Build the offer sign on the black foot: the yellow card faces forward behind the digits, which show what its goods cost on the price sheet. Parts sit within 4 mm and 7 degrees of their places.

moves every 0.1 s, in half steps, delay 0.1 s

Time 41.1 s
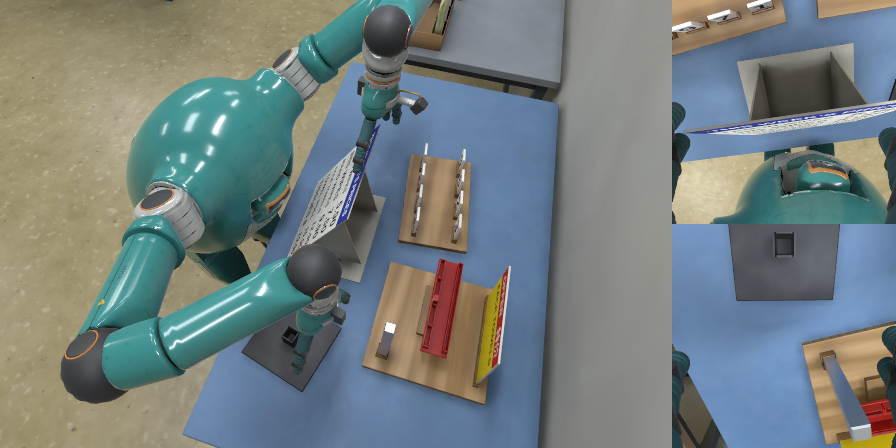C558 R492687311501600499548500587126t500425646i512574647m488574647e424644285 L519658395500600500451500413126t500575645i512426647m488426647e539621464

hold
R500502500 L500502500
Re498494501 Le501496502
R500502500e497486500 Le501488504
R500502500e496480501 L502502499e499482506
Re496476501 Le499478506
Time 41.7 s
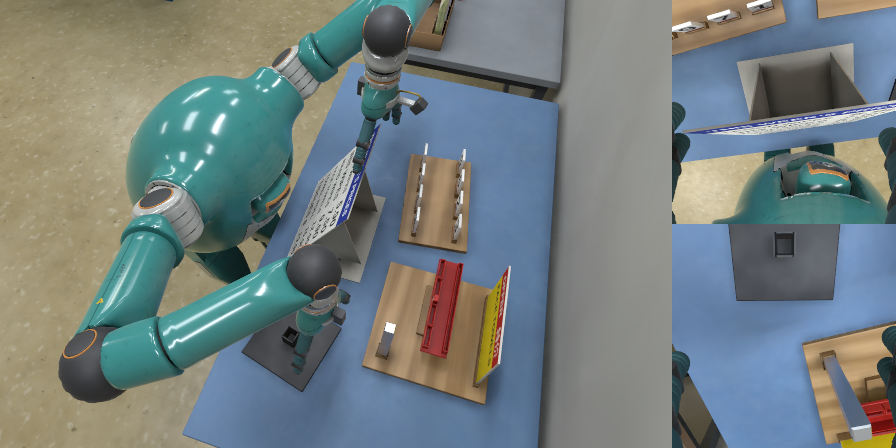C558 R492687311501600499548500587126t500425646i512574647m488574647e423642285 L519658395501600500451500413126t500575645i512426647m488426647e539620465

R500504500e495470504 L500504500e499474508
R500502500e494462505 Le497468510
Re494460505 Le496466508
Re495458507 Le493462508
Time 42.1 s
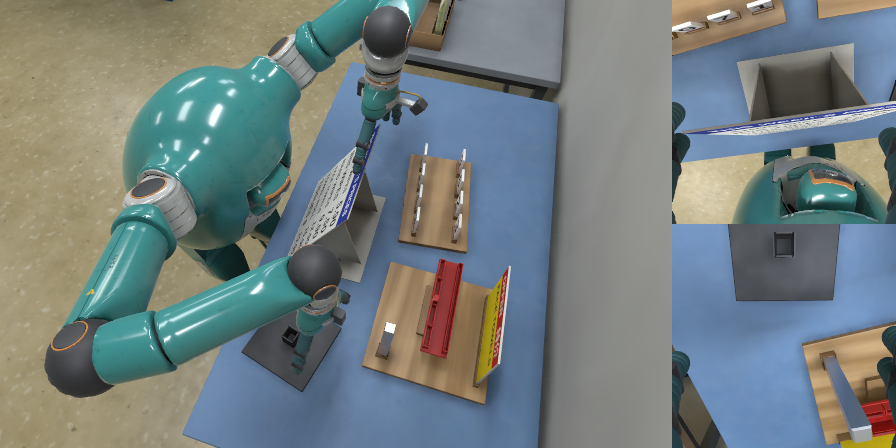C558 R492687311500600499549500587126t500425646i512574647m488574647e422636285 L519658395501600500451500413126t500575645i512426647m488426647e538614466

R500504500e496456508 Le491462507
Re497456510 Le488462507
R498502501e499458511 Le485462507
R499500498e497460512 Le485464507
